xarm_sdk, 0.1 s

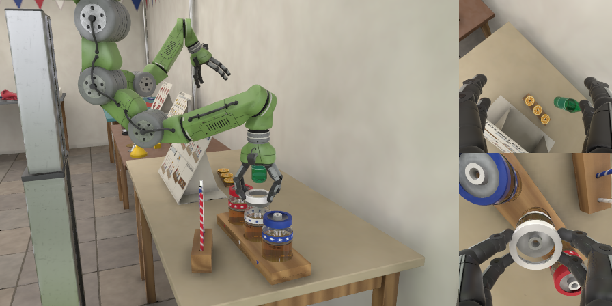R 441 -389 157, 0 0 -100, -83 56 0, 56, tips 19 -35 146, 18 37 146, -18 37 146, -18 -37 146. L 551 381 415, 51 13 -85, 63 -73 26, 126, tips 18 74 147, 18 -74 147, -18 -74 147, -18 74 147. Base. Camera 34 -1336 543, 31 92 -25, 94 -33 -1
right.set_servo_cartesian([441.0, -388.7, 156.8, 179.9, 0.2, -124.4])
right.set_gripper_position(377)
right.move_thumb(19.0, -35.3, 146.1)
right.move_index(18.4, 36.7, 146.0)
right.move_middle(-18.4, 36.7, 145.9)
right.move_ring(-18.4, -36.6, 146.0)
left.set_servo_cartesian([551.0, 381.4, 415.1, 162.7, -27.4, 48.6])
left.set_gripper_position(850)
left.move_thumb(18.4, 74.0, 146.6)
left.move_index(18.4, -74.0, 146.6)
left.move_middle(-18.4, -74.1, 146.5)
left.move_ring(-18.4, 74.0, 146.6)
base.move(0.0, 0.0, 0.0)

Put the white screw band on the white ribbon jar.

right.set_servo_cartesian([442.1, -388.9, 146.0, 180.0, 0.2, -124.4])
right.set_gripper_position(276)
right.move_thumb(18.4, -11.1, 138.9)
right.move_index(18.4, -1.3, 133.3)
right.move_middle(-18.4, 1.1, 134.6)
right.move_ring(-18.4, 0.2, 134.2)
left.set_servo_cartesian([551.0, 381.4, 415.1, 162.7, -27.3, 48.6])
base.move(0.1, 0.0, 0.0)
